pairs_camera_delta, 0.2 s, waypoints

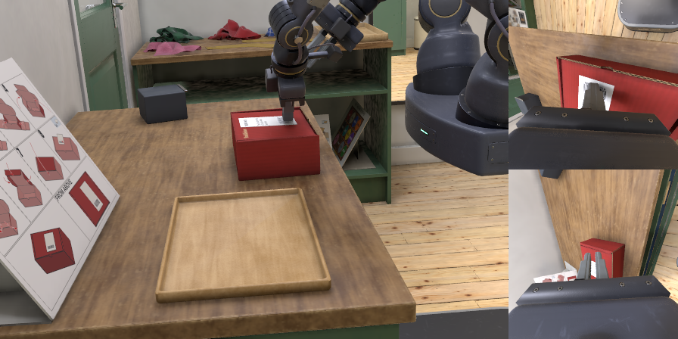R 118 -242 1443, -66 73 18, 75 61 26, 8. L 69 -113 1337, 2 66 75, 10 75 -66, 0. Base. Camera 407, -6 -95 -31

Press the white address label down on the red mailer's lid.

R: position x=-1 y=+1 z=+1 grip=+1 | L: position x=-1 y=-4 z=-2 rotation rx=-0.3 ry=+0.1 rz=-0.2 grip=+1 | base forward=+0 left=+0 turn_left=+0.0
